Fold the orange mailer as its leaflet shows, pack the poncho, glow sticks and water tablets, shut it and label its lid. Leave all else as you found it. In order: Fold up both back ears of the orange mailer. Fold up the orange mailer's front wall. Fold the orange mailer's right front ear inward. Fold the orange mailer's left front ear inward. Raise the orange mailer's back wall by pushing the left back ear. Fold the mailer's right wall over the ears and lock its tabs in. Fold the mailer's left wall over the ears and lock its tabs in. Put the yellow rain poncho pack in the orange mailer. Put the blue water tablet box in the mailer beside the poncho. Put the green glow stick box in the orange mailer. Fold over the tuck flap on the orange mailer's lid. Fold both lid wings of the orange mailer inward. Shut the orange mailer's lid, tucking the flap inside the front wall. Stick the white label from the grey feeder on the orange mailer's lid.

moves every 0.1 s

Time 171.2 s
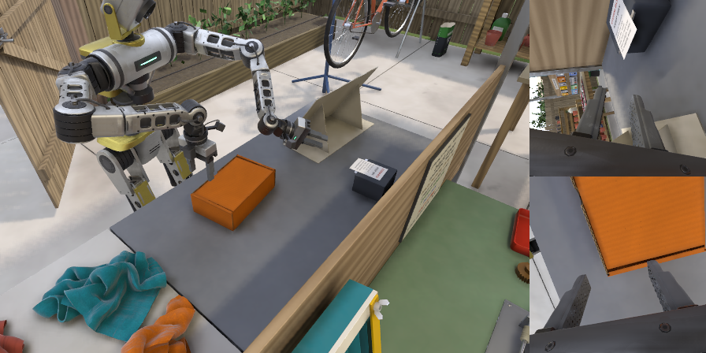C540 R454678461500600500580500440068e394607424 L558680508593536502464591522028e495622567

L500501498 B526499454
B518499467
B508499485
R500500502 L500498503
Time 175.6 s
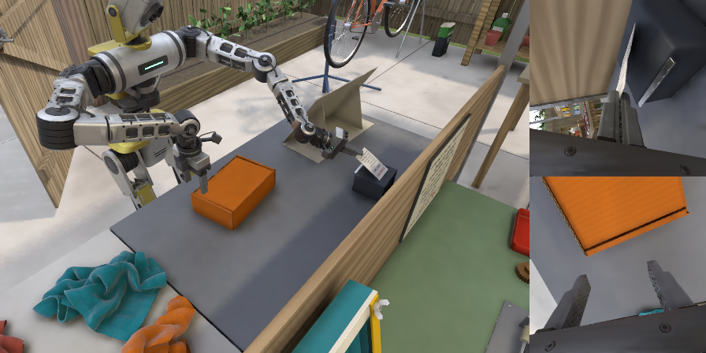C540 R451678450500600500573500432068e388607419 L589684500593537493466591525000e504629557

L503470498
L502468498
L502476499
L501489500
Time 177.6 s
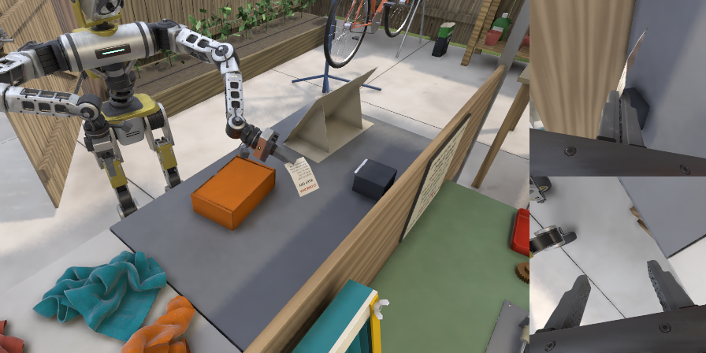C540 R380678472501600500545499411068e311607464 L528670469585536462477591535000e470621555

R503501499 L503503500
hold
hold
hold
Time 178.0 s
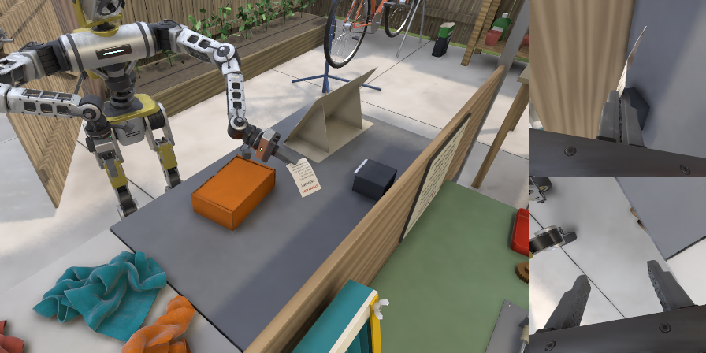C540 R382678471500600500545500411068e312607464 L529671469585537462477591535000e471621555

hold
R493499487 L477500502500498500500
R485497474 L454499504500495500500
R481496469 L446498504500489500500
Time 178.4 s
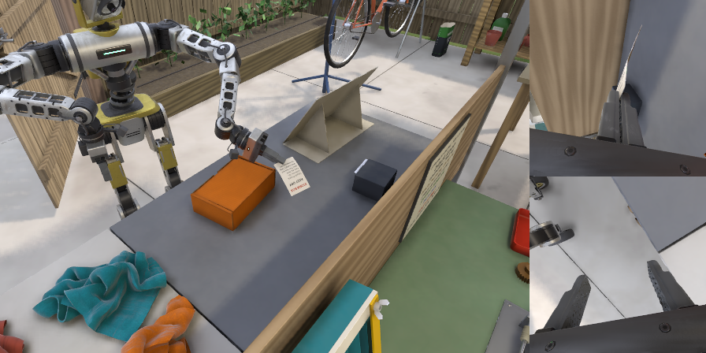C540 R377677464500600500545500411068e308608464 L516671471587537466475591534000e471620555

R482496470 L447499505500483500500
R483497470 L447501506500483500500e476503472
R483497469 L445500506500485500500
R482497470 L445498506500488500500
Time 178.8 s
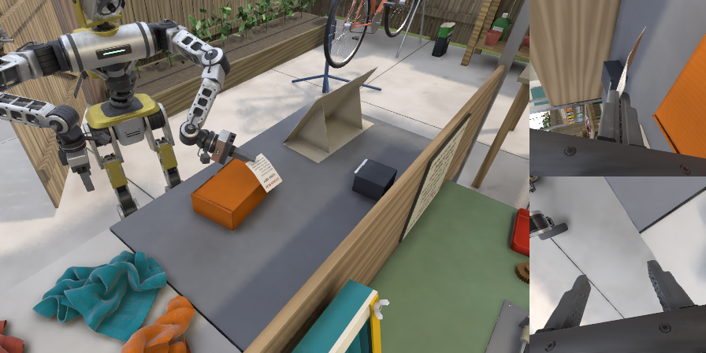C540 R370676451500600500545500411068e301608466 L493671473592537487468591527000e462621545

R484497472 L445499506500490500500
R490498483 L446499506500491500500
L450500505501491500500
Re501496500 L469500504
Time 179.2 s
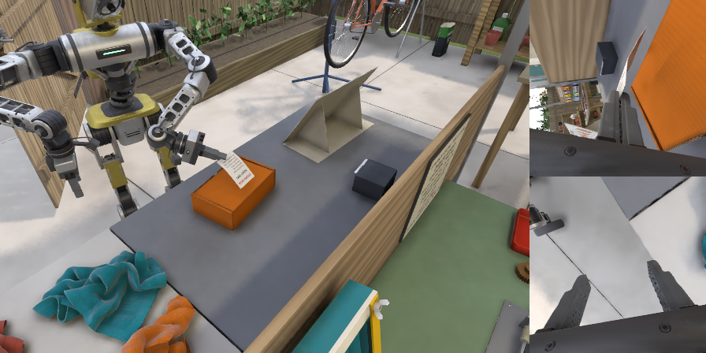C540 R366675445500600500545500411068e298609466 L471670476593537499464590523000e451624537

L490500501500498500500
R501500500
hold
L500500500
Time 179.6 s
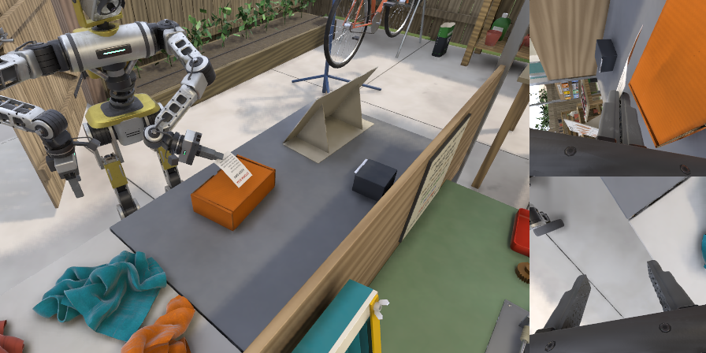C540 R366675445500600500545500411068e298608466 L470670476593537500464591523000e449624536

hold
L500505500
L500514500
L499521501
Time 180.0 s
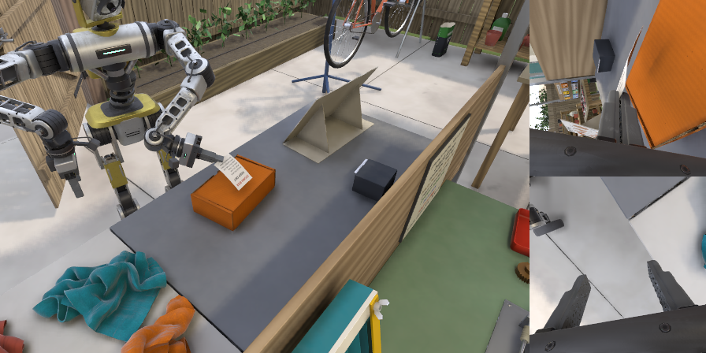C540 R366675445500600500545500411068e298608466 L470674476593537500464591523000e449626536

L499523501
L498522501e493510498
L497519502
L495518503
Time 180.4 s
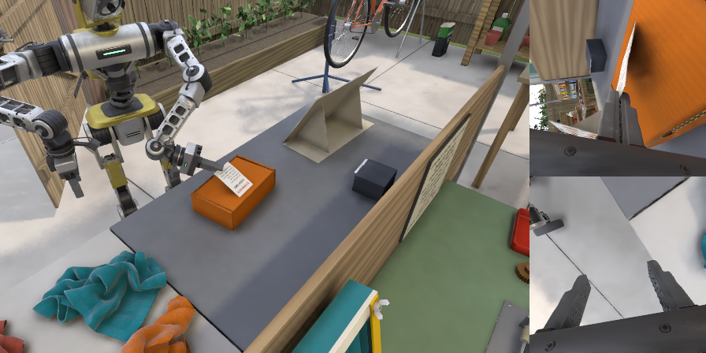C540 R366675445500600500545500411068e298608466 L469683477593537500464591523000e446631535

L496518503
L497517502
L497515501
L498509500500500500513
